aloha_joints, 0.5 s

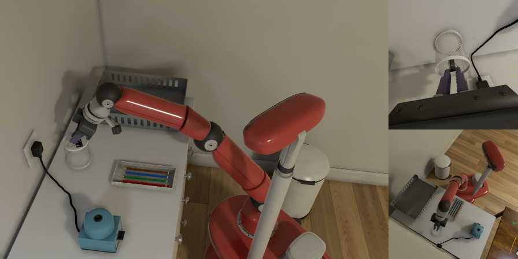R joints -43 34 18 34 -13 79 4, 490 515 110, 36 43 -83, -77 64 0, 13. Torso joints 178. Camera -403 834 1042, 52 -49 -70, -64 -77 6
[-0.756, 0.593, 0.321, 0.596, -0.233, 1.372, 0.069, 0.12, 0.178]

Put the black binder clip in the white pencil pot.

[-0.785, 0.712, 0.309, 0.495, -0.240, 1.489, 0.060, 0.10, 0.178]
